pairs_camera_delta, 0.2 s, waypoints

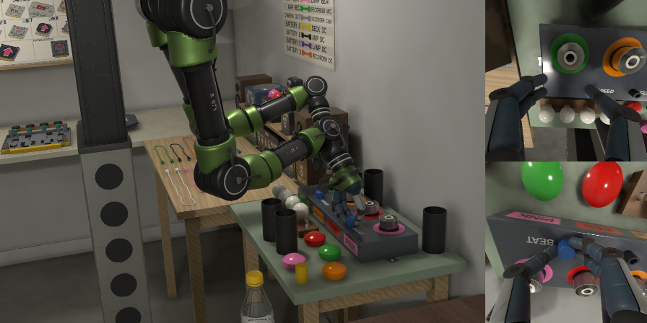R 286 152 1598, 17 92 36, -51 -23 83, 15, tips 0 -18 144, 12 12 145, -12 15 145. L 249 18 1850, 6 95 30, 24 28 -93, 57, tips 0 37 146, 12 -36 146, -12 -36 147. Base. Camera 713, -6 -95 -30

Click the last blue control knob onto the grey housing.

R: position x=+0 y=-3 z=-1 rotation rx=-0.2 ry=+0.0 rz=+0.0 grip=-14 thumb thumb_x=+0 thumb_y=+22 thumb_z=-10 index index_x=+0 index_y=-16 index_z=-6 middle middle_x=+0 middle_y=-17 middle_z=-7 | L: position x=-1 y=+0 z=+0 grip=+1 thumb thumb_x=+0 thumb_y=+0 thumb_z=+0 index index_x=+0 index_y=+0 index_z=+0 middle middle_x=+0 middle_y=+0 middle_z=+0 | base forward=+0 left=+0 turn_left=+0.0
